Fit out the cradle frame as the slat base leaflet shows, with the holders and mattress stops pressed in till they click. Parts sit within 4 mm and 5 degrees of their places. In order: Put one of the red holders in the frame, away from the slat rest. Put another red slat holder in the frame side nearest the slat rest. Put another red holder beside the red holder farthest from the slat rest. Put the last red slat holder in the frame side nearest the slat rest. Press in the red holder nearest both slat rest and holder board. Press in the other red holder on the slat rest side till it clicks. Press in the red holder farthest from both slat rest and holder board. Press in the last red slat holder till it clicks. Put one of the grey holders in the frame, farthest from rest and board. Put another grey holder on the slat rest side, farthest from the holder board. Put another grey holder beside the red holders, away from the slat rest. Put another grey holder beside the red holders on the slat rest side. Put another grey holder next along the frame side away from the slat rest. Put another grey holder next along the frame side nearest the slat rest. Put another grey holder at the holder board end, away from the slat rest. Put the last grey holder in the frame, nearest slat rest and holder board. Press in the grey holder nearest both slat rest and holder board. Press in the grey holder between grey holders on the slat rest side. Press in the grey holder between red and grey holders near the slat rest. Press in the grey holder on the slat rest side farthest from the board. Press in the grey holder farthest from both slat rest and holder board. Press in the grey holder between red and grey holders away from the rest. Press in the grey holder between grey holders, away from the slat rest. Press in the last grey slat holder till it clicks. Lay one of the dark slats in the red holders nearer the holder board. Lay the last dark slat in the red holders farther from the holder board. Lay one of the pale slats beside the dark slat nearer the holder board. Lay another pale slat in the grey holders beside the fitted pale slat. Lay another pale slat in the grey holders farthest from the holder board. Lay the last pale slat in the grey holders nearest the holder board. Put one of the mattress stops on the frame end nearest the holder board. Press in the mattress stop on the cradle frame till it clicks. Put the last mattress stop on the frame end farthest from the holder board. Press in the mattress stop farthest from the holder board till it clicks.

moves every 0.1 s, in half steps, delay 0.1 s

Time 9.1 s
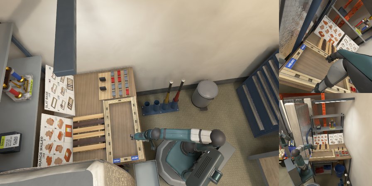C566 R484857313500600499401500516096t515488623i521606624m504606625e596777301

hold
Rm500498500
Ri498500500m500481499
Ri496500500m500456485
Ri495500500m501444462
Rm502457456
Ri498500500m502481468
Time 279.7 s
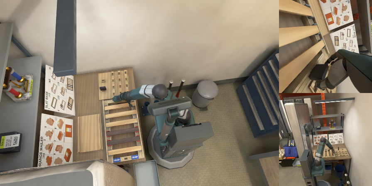C566 R434892410494589545402502483040t515510624i515584626m507544564e518776374

Rm500500506
R500494500m500500505
R500484500
R500476500m499500503
R502474500
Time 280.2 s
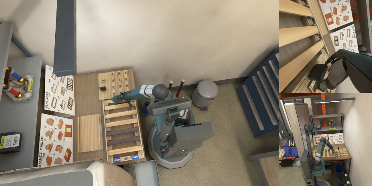C566 R434890410494589545402502483043t515507624i515586625m507544573e519775373

R500474502496504501500
R493476504489512502500
R488482507483520502500
R486486509479524503500
R485488511478528505500
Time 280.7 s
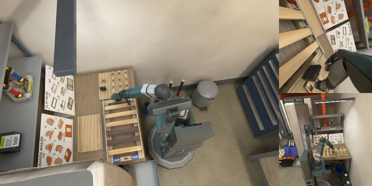C566 R432884411497592539400500491042t515507624i515586625m506543574e522773373

R485490511478528505500
R485490511478528505500
R485490513478530505500
R485488513478530505500
R485490511478528505500
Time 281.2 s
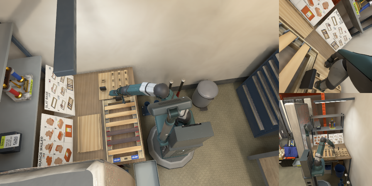C566 R428881413500598519402496517042t515507624i515586625m506543574e521775374

R488494509479528503500
R488498509481526504500
R492500508487518503500
R497500505495508503500
hold
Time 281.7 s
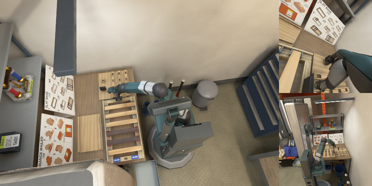C566 R425880415499600501409498540042t515507624i515586625m506543574e519776376

R500500500500500500500
hold
hold
R502512500
R502526500
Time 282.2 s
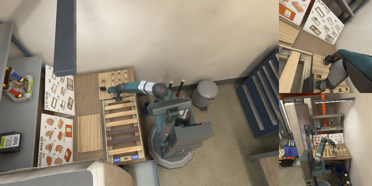C566 R425880415498600501409498541042t515507624i515586625m506543574e519777376

R500534500
R500536500
R500534500
R502534499
R502540500t500503500
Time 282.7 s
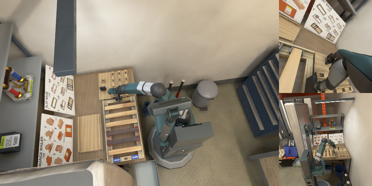C566 R425886415498600501409498541045t515505624i515586625m506543574e515779378

R502542500t501503501
R504526499t501503501
R504508499
R502486500t502503501
R502468500
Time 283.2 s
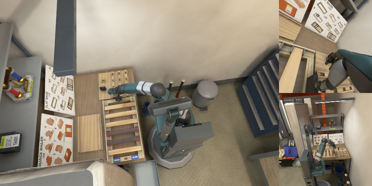C566 R425887415501600500409501541042t514508624i515586625m506543574e515780378

R502468500t501500500
Rt500499500
Rt499498500
hold
R498498501t500497500i501502500
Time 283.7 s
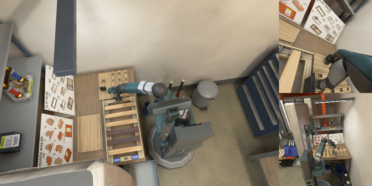C566 R425882415499600501409498541041t515509624i515586625m506543574e518777377

R488490509506494499500t500497500
R475486519513486499500i500502500
R463492528517480498500
R453502534521474497500
R446508539526472496500
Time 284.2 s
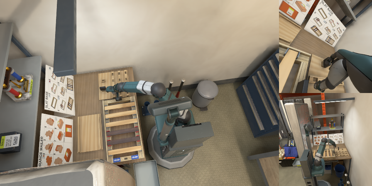C566 R420880419499600509406496533045t515506625i515588625m506543574e515779378

R446510539526472496500
R448508539526472496500
R448508539526474496500
R448508539525474498500
R450512538525474498500
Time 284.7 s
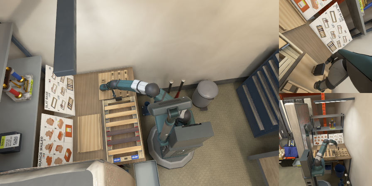C566 R405882430499595531400497506045t515506625i515588625m506543574e506791383

R458520531523478497500
R468526523517484498500
R482518514510490500500
R495506505
hold
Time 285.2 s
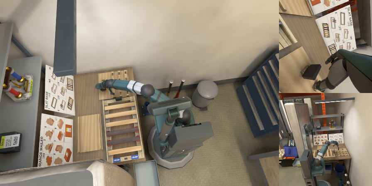C566 R395887438495588547401500488045t515506625i515588625m506543574e499802386

hold
R500512498500500500500
R500526498
R500530500
R500526500
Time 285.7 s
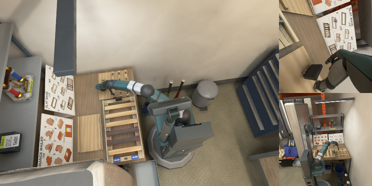C566 R395889438494588547401500488045t515506625i515588625m506543574e498803387

R500522500
R500518498
hold
R502504500
Rt500504500i500494500
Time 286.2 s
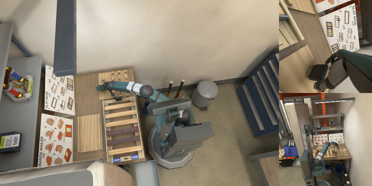C566 R395895438494588547401500488045t515506625i515588625m506543574e497806387

hold
Ri500494500
Rt500503500i500495500
Rt500503500i500495500
Rt500503500i500495500
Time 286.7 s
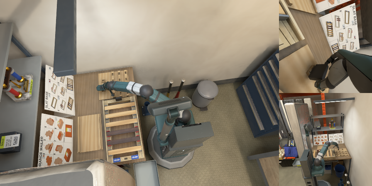C566 R395895438494588547401500488038t515509625i515582625m506543574e497806387

Rt500503500i500499500
Rt500502500i500497500m500500499
Rt500506500i501493500m501500497
Rt501508499i501490499
Ri501491499m500500497
Rt501510499i501490499m500500497
Rt500510499m500500497
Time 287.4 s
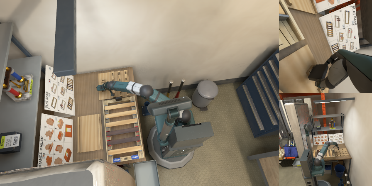C566 R395895438494588547401500488034t515511624i515578625m506543571e497806387

Rm500500497
Rm500500497
hold
Rm500500497
hold
Rm500500497
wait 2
R502492500m500501499
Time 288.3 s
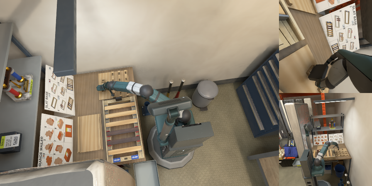C566 R395895438494588547401500488034t515512624i515578625m506544564e497806387

R502484500
R502478500
R500474500
R503458497
R509442490
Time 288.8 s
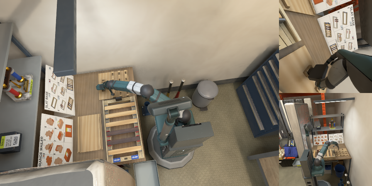C566 R395890438494588547401500488034t515512624i515578625m506544563e498803387

R523434471497500497500
R536434451495500497500
R546440437494500499500
R551450430492500498500
R555468424492500498500
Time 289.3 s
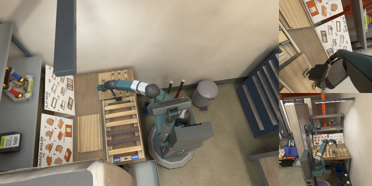C566 R404874426494590544401500488034t515512624i515578625m506544563e507788380

R555484422492498498500
R556494419492498498500
R558498417490500498500
R558498417490500498500
R558500419490500498500
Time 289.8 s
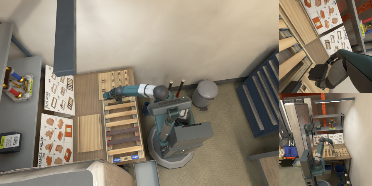C566 R419870405495593537401500487034t515512624i515578625m506544563e520774371

R558502417490498498500
R556506417490498498500
R556514419488500497500
R553520422488500497500
R544524436490500498500
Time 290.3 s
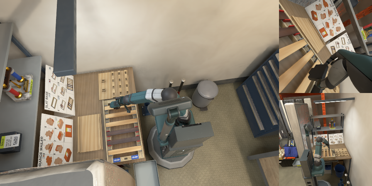C566 R434872384495596528401499486034t515512624i515578625m506544563e531766363

R532524452492500498500
R517514473
R505504489
hold
hold
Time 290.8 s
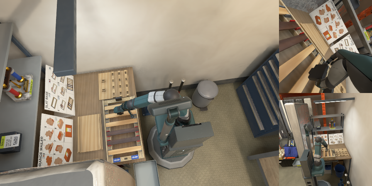C566 R440876375496597524401499485034t515512624i515578625m506544563e535765360

R500500500
hold
B498500500
B490500500
B480500500
B469500500
